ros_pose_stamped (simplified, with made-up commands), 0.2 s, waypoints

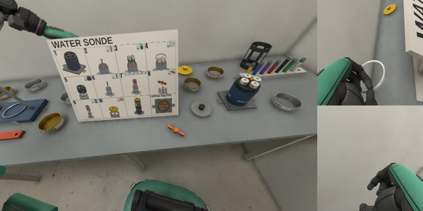R 479 -95 688, 57 0 -82, 82 -1 57, 17, tips 15 24 124, 15 70 126, 6 43 74, -10 40 66, -22 39 60. L 575 489 147, 0 0 -100, -74 67 0, 0, tips 17 -37 107, 19 -52 108, 7 -45 63, -10 -42 56, -22 -42 51. Base. Head 13 38. Camera 188 20 385, 60 18 -78, 22 -97 -5
right_pose: {position: {x: 0.4787, y: -0.0953, z: 0.6878}, orientation: {x: 0.678, y: 0.672, z: 0.211, w: 0.211}}
right_gripper: {position: 0.0174}
right_thumb: {thumb_x: 0.0153, thumb_y: 0.0241, thumb_z: 0.1245}
right_index: {index_x: 0.0154, index_y: 0.0697, index_z: 0.1255}
right_middle: {middle_x: 0.0062, middle_y: 0.0432, middle_z: 0.0742}
right_ring: {ring_x: -0.0098, ring_y: 0.0400, ring_z: 0.0660}
right_little: {little_x: -0.0216, little_y: 0.0389, little_z: 0.0599}
left_pose: {position: {x: 0.5754, y: 0.4891, z: 0.1469}, orientation: {x: -0.407, y: 0.913, z: 0.001, w: 0.002}}
left_gripper: {position: 0.0000}
left_thumb: {thumb_x: 0.0174, thumb_y: -0.0374, thumb_z: 0.1065}
left_index: {index_x: 0.0193, index_y: -0.0516, index_z: 0.1081}
left_middle: {middle_x: 0.0067, middle_y: -0.0448, middle_z: 0.0631}
left_ring: {ring_x: -0.0104, ring_y: -0.0422, ring_z: 0.0560}
left_little: {little_x: -0.0220, little_y: -0.0419, little_z: 0.0505}
base: {forward: 0.0000, left: 0.0000, turn_left: 0.000}
head: {pan: 0.225, tilt: 0.659}

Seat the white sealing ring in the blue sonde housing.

right_pose: {position: {x: 0.4793, y: -0.0960, z: 0.6879}, orientation: {x: 0.678, y: 0.671, z: 0.214, w: 0.212}}
right_gripper: {position: 0.0185}
right_thumb: {thumb_x: 0.0152, thumb_y: 0.0242, thumb_z: 0.1245}
right_index: {index_x: 0.0153, index_y: 0.0699, index_z: 0.1255}
right_middle: {middle_x: 0.0062, middle_y: 0.0433, middle_z: 0.0744}
right_ring: {ring_x: -0.0099, ring_y: 0.0409, ring_z: 0.0658}
right_little: {little_x: -0.0213, little_y: 0.0389, little_z: 0.0599}
left_pose: {position: {x: 0.5708, y: 0.3912, z: 0.2590}, orientation: {x: -0.400, y: 0.916, z: 0.002, w: -0.004}}
left_gripper: {position: 0.0006}
left_thumb: {thumb_x: 0.0183, thumb_y: -0.0423, thumb_z: 0.1043}
left_index: {index_x: 0.0201, index_y: -0.0470, index_z: 0.1054}
left_middle: {middle_x: 0.0067, middle_y: -0.0439, middle_z: 0.0628}
left_ring: {ring_x: -0.0106, ring_y: -0.0424, ring_z: 0.0559}
left_little: {little_x: -0.0213, little_y: -0.0410, little_z: 0.0511}
base: {forward: 0.0000, left: 0.0007, turn_left: -0.001}
